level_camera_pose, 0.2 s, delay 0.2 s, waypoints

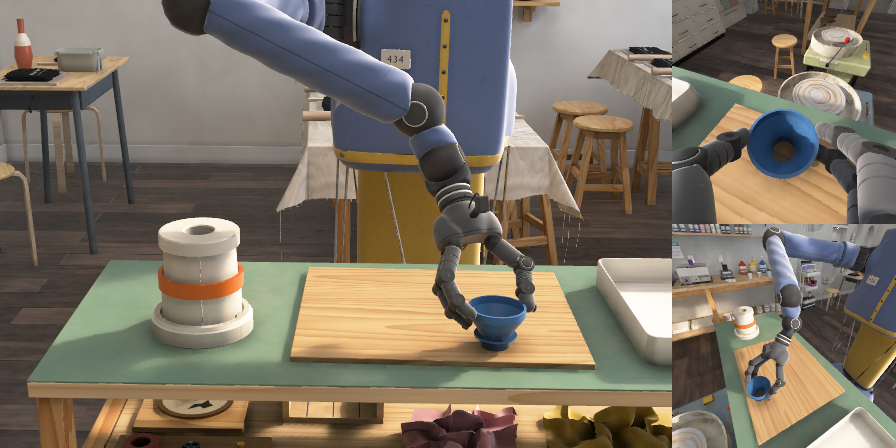R 247 590 1371, 26 69 -68, -95 6 -31, 80, tips 0 -55 177, 15 50 178, -15 46 178. Camera 664, 0 32 95, 100 -1 0
R562647593526569432405506469080t500500500i500500500m500500500

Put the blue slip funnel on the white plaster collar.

R562646593526569432405506469064t500512499i500492499m500491499
